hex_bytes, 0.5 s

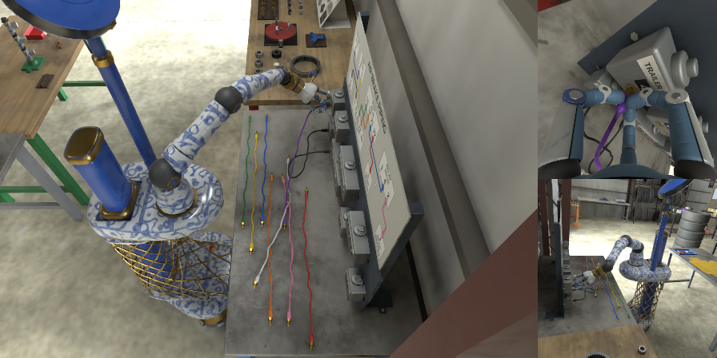R 224 1093 1195, 80 59 -10, 19 -41 -89, 7, tips 0 -13 133, 6 4 126, -10 10 133. Base. Camera 1305, -2 81 59, 100 3 0

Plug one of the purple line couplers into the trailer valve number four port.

78F7C879F7DB9197B6ECB80076185A82181A8027498AF89A800800800
